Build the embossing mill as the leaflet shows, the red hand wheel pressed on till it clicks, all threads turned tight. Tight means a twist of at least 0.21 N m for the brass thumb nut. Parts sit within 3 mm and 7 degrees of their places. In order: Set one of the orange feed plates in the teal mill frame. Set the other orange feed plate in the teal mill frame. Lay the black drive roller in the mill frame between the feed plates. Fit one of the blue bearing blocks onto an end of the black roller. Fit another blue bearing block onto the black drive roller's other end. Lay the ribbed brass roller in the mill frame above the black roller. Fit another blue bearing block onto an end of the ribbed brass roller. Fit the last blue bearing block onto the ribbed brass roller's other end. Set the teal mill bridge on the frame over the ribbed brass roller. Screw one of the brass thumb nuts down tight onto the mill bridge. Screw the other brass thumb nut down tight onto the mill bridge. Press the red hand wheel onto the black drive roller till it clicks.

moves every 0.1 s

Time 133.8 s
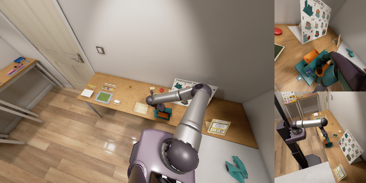C556 R554722345499600500599501514035t515522624i524571625m506571625r490541565l478540559e591614323

R500499498500424499500l501499501
R500499498500424500500e511463487
R500499497500425500500
R500498497500425500500
R500498497500425500500e525468472
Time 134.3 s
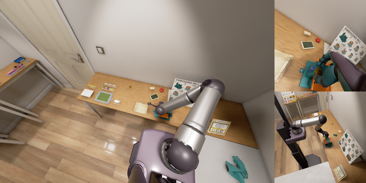C556 R553722346500600500548500588035t515522624i524571625m506571625r490540566l479539559e595599319

R500499497500425501500
R501499496500424501500
R502500496500424501500
R503500496500425500500
R505501497500428499500
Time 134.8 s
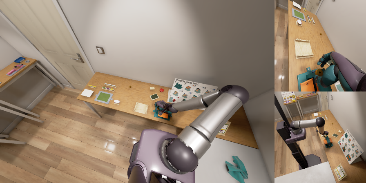C556 R551721345499600499448500586035t515522624i524571625m506571625r490540566l479539559e608593305

R508501498500429499500e552560442
R510500500501429499500e535565460
R507498502501428501500
R503497502500426502500
R501498502499425502500
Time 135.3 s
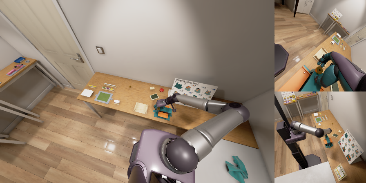C556 R553722345502600501400502503035t515522624i524571625m506571625r490540566l479539559e620614292

R500498502499425501500
R499498502499425501500t500502500i500498500m500499500
R498498502499425500500t501510498i499494499m500496499r500501499l500500499e456507552
R498498502499431500500t500504500i500495500m500496500r500501500l500501500
R498498502499450500500t499503500i500495500m500496500l500500501
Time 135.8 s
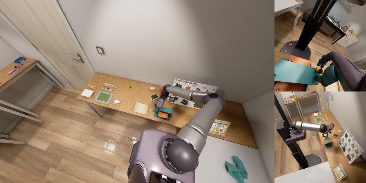C556 R554723345500600502453501412025t516527624i524566625m506567625r490541565l479539559e607620310

R498499501499471500500t499496501m500497501r500500501l500500501
Rt500502500i500499500m500499500
Rt501515497i499493498m500494498r500500498l500500498
Rt502525492i498488496m499490495r500500497l501500497
Rt502520493i498489496m499491496
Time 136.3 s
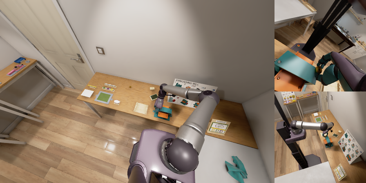C556 R554723345500600501468501405020t515530624i524565625m506565624r490540564l479539558e602620315

Rt502519494i498488497m500490497r500500497l501501497
Rt502518494r500500497
R500499499500500500500m500491497l500500498
R500499499500501500500t502515495i499490497m499492497r500500497l500500498
R500499499500516500500t501513497i499492498m499494498l500500498
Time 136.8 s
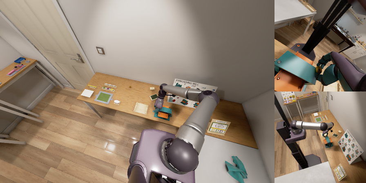C556 R553723345500600500468500405020t515529624i524564626m506564625r491540560l479540554e602620315

R500499499500539500500t501511497r499501497l500501498
R500499499500559500500t501510497i498493498m500495498l500501498e536503463
R500499499500570500500m500496498r500501498
R500499499500574501500i499493498l500501499
R500499499501576501500t501512497m500495499r500501499l500501499
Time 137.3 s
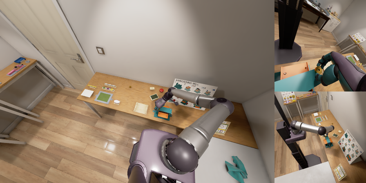C556 R553723345501600500409501458021t515529624i524564625m506564624r490541557l478541552e613620303

R500499499501576501500t502515496i499491497m500494498e532483451
R500499499501576501500t502516496r499501499
R499499499500575501500m500493498
R499499499500574501500r500501499
R498499499500573501500e460437545
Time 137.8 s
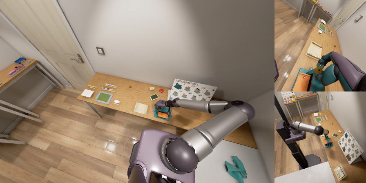C556 R553724345500600499417501556020t514528624i524563625m506563625r490543556l478542551e620608292

R498498499501574501500t502514496i498493498m500495498
R500498500501575499500t503514497i499495499m500496499e441467560
R501499500501576498500t505513497i499497500m500497499
R502499499500576497500t506513497i500498500m500498499
R501500498500575497500t505511498i500499500m500499499e462519540
